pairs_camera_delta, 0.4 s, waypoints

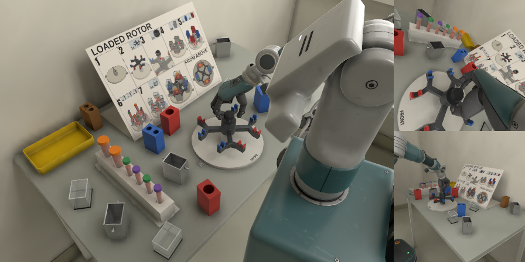R 104 -53 1004, 2 71 71, -100 0 3, 46, tips 15 16 124, 23 77 126, 6 77 126, -10 40 66, -21 39 59. Base. Camera 1583, -1 -71 -71

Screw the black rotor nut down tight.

position x=-1 y=+1 z=-1 rotation rx=-1.1 ry=-30.7 rz=-30.7 grip=-2 thumb thumb_x=+0 thumb_y=+3 thumb_z=+0 index index_x=+0 index_y=-2 index_z=+0 middle middle_x=+0 middle_y=-2 middle_z=+0 ring ring_x=+0 ring_y=+0 ring_z=-1 little little_x=+0 little_y=+0 little_z=-1 | base forward=+0 left=-1 turn_left=+0.0
